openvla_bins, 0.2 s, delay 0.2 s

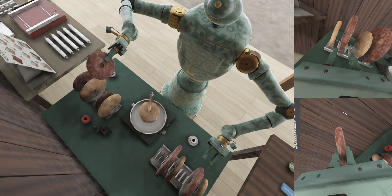R -195 -182 742, -52 78 -35, -58 -1 81, 18. L 340 346 871, -68 72 -16, -73 -68 7, 36. Base. Camera 1018, 3 -43 -90

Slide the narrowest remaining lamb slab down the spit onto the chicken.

166 144 120 110 155 108 0 120 146 123 121 132 128 83 128 128 128
